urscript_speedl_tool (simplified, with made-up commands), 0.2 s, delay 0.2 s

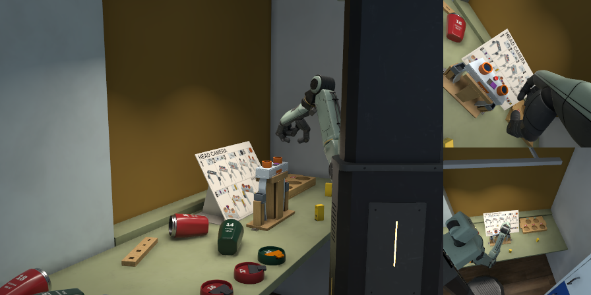R 282 244 1654, 17 93 32, -87 0 49, 16, tips 22 32 129, 23 81 130, 8 53 90, -13 48 80. Base. Camera 1327, 0 16 99, 100 1 0

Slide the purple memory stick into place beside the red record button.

speedl(in_tool([0.091, 0.089, 0.011, -0.07, 0.12, 0.25]), a=5)
rq_move(226)
set_thumb([0.000, 0.001, 0.000])
set_index([0.000, -0.001, 0.000])
set_middle([-0.005, 0.000, 0.003])
set_ring([-0.005, 0.000, 0.003])
set_base([0.000, 0.000, 0.00])
